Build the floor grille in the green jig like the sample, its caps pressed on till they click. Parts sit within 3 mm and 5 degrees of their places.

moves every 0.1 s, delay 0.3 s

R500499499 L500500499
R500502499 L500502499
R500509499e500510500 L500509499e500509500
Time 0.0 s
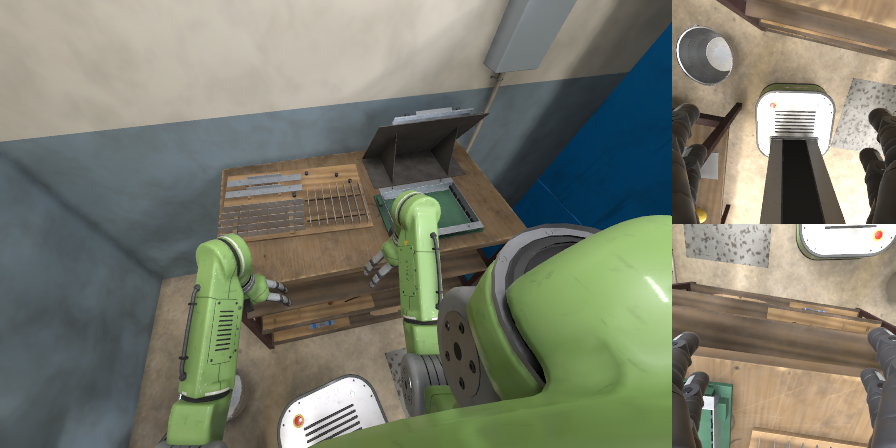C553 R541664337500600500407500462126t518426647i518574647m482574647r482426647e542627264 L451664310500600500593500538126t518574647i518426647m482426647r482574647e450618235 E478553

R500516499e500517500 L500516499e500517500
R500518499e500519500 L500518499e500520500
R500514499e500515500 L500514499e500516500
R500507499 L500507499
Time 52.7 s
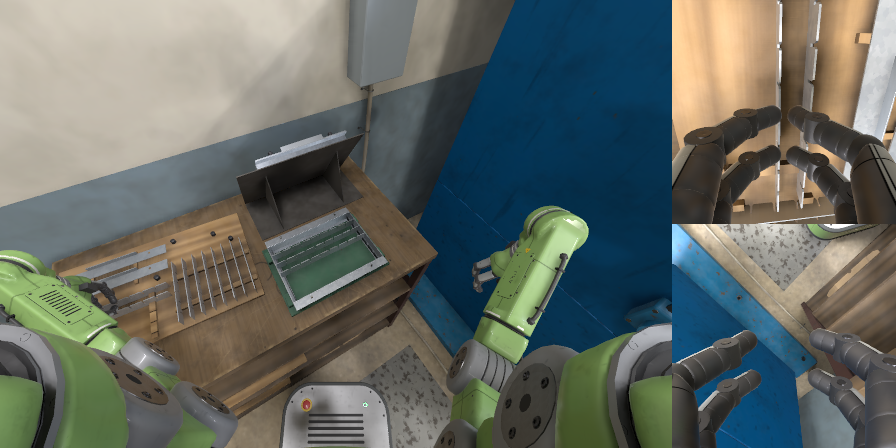C553 R606662326500600500403500522040t518472646i518528647m482528647r482472647e566625268 L350669313494599512457486589004t519510647i518490647m482490647r482510646e421622269 E500553

hold
hold
L501508501
L502515501
L502516501
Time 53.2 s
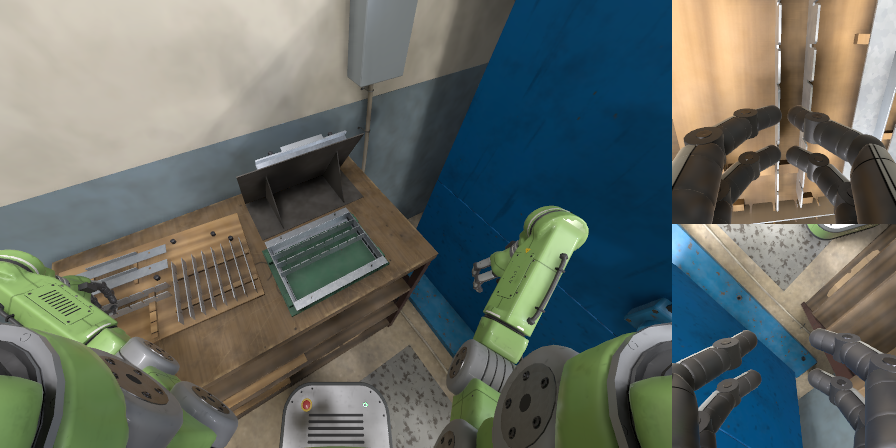C553 R606662326500600500403500522040t518472646i518528647m482528647r482472647e566625268 L350669313494599512456486589004t519510647i518490647m482490647r482510646e421622269 E500553

L501514501
L501511501
L502508501
L501505501
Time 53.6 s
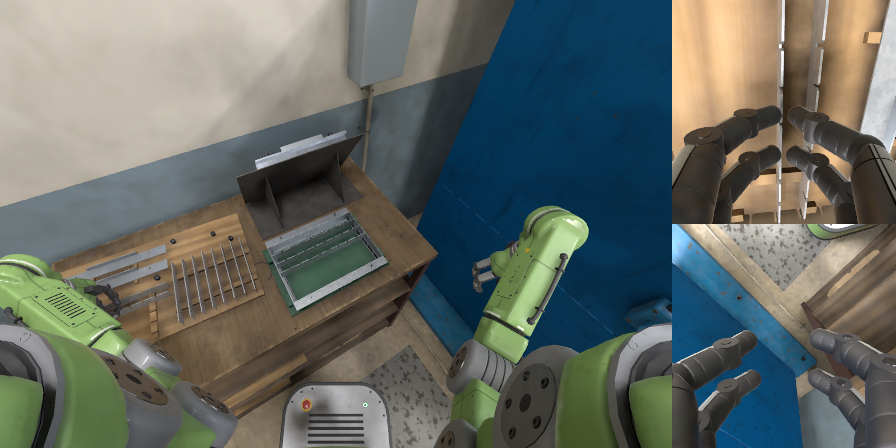C553 R606662326500600500403500522040t518472646i518528647m482528647r482472647e566625268 L350675313494599512457486589004t519510647i518490647m482490647r482510646e422624268 E500553

L501505501
L501505501
L501504501
L501502501
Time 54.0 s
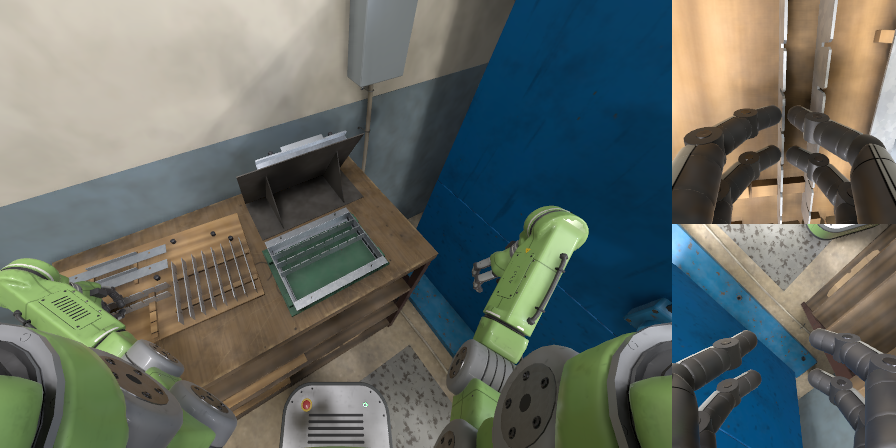C553 R606662326500600500403500522040t518472646i518528647m482528647r482472647e566625268 L350678313494599512457486589004t519510647i518490647m482490647r482510646e422625268 E500553

hold
hold
Lt500494500i500506500m500505500r500496501
hold
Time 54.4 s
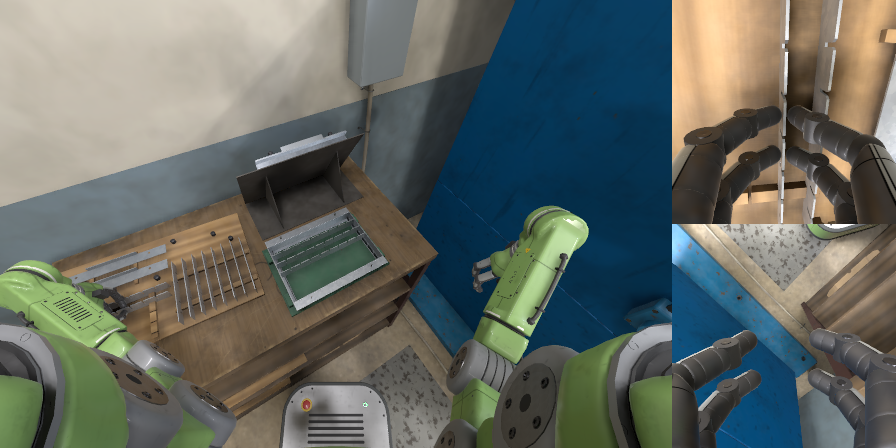C553 R606662326500600500403500522040t518472646i518528647m482528647r482472647e566625268 L350679313494599512456486589004t519510647i518490647m482490647r482510646e422625268 E500553

Lm500505500r500495500
Lt500493496i500510495m500509495r500491495
Lt500481489i500526484m500526485r500475485
Lt500471480i500539470m500539471r500463472
L501500501t500470479i500541467m500541468r500461469
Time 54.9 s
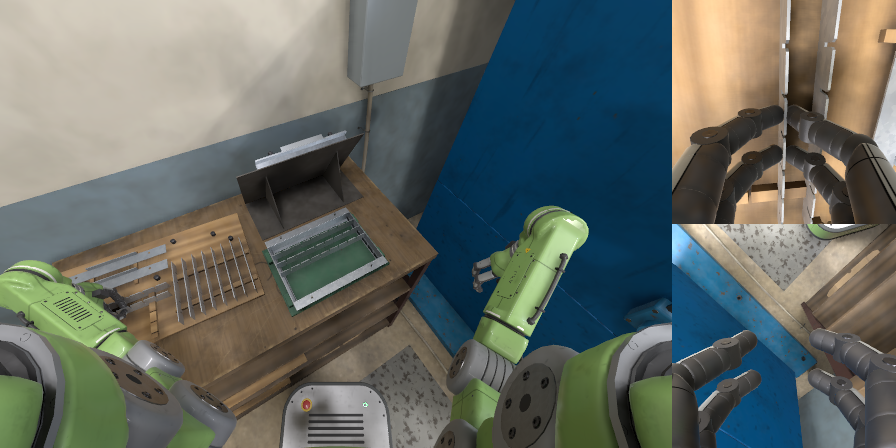C553 R606662326500600500403500522040t518472646i518528647m482528647r482472647e566625268 L350679313494599512457486589000t519507648i518493648m482493647r482507647e422625268 E500553

L501493501r500461470
L501481501m500540469r500462471
Re496501496 L504470502e496486501
L508465503
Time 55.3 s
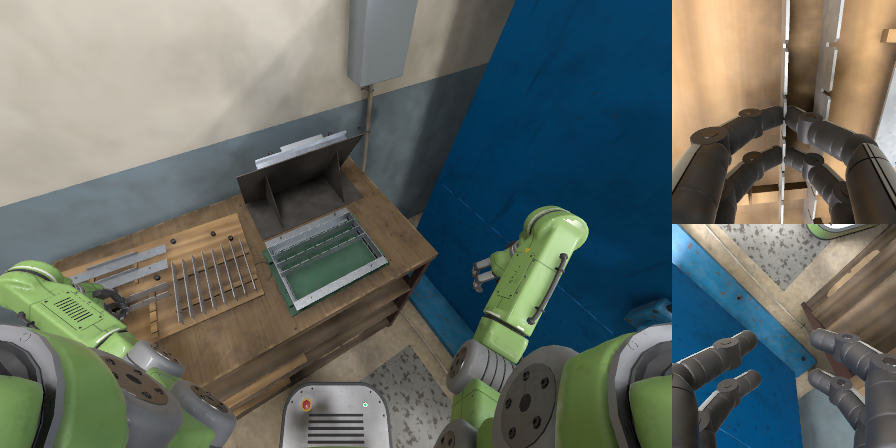C553 R606662326500600500403500522040t518472646i518528647m482528647r482472647e566625268 L350679313494599512457486589000t519505646i518494646m482494646r482505645e422625268 E500553

L520469506499499499500
L535478511
L546487514498500499500
L552495516498500499500
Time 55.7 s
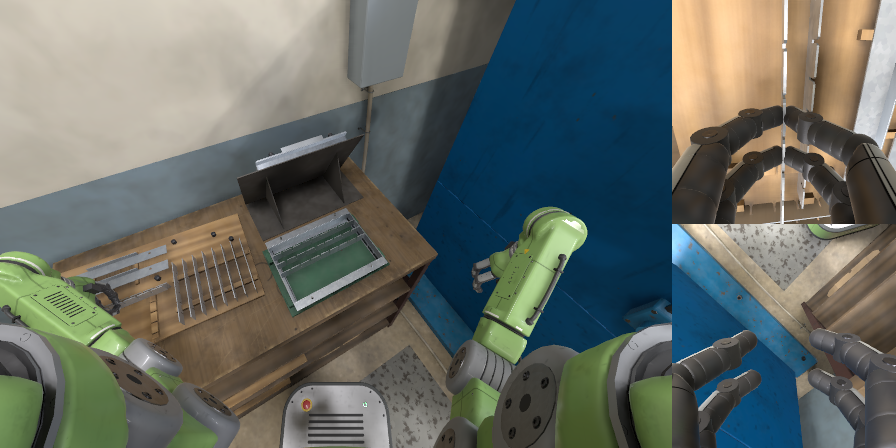C553 R606663326500600499403500522040t518472646i518528647m482528647r482472647e566627268 L352667313493599512456486589000t519505646i518494646m482494646r482505645e424621268 E500553

L554500516
L555501517498499498500
L555501517
L555501517
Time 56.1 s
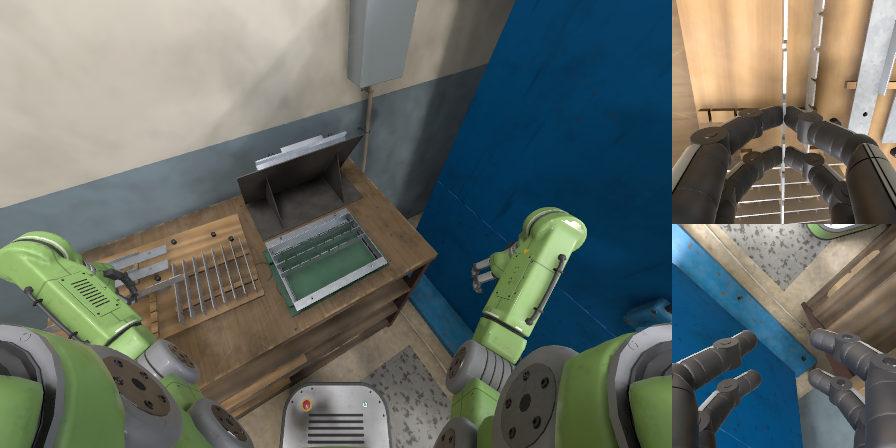C553 R606663326500600499403500522040t518472646i518528647m482528647r482472647e566626268 L372662319494599511456488589000t519505646i518494646m482494646r482505645e435623266 E500553

L555502516498500499500
L556501516498499498500
L556501516
L555501516499500498500
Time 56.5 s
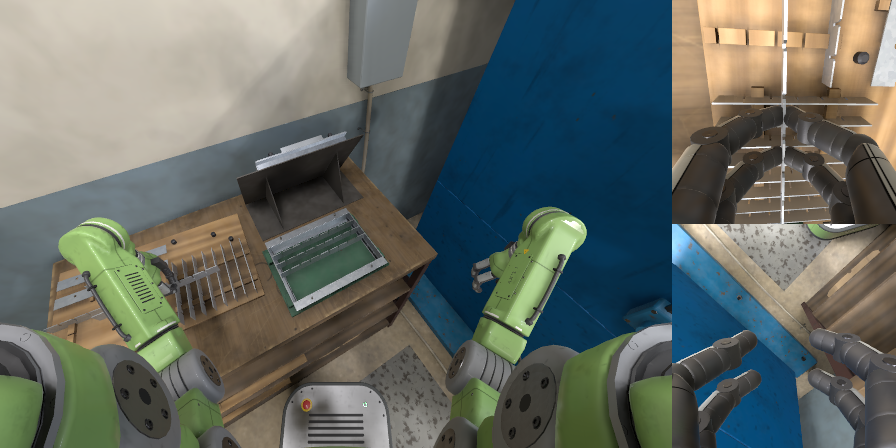C553 R606663326500600499403500522040t518472646i518528647m482528647r482472647e565626268 L395662325495599509455490589000t519505646i518494646m482494646r482505645e445625263 E500553

L555502517498500498500
L555502517
L555501516499499499500
L554501516499499499500
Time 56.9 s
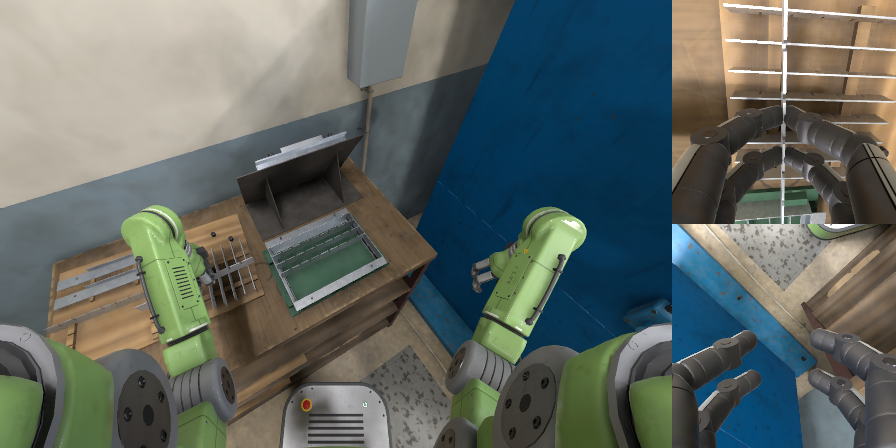C553 R606663326500600499403500522040t518472646i518528647m482528647r482472647e565626268 L418662332496600507454492588000t519505646i518494646m482494646r482505645e449625262 E500553

L555501517498500498500
Re497501496 L555501516e507496511
Re497502496 L555501516499499499500e509494511
L555501517499499499500
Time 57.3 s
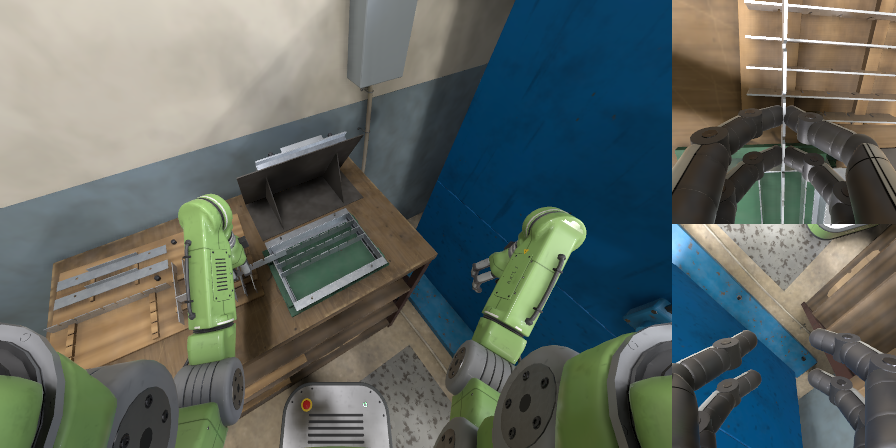C553 R606663326500600500403500522040t518472646i518528647m482528647r482472647e565626268 L444662339497600504453495588000t519505646i518494646m482494646r482505645e453626266 E500553

L555501517499500498500
L555501517499500498500
L555501516499499498500
L555501516
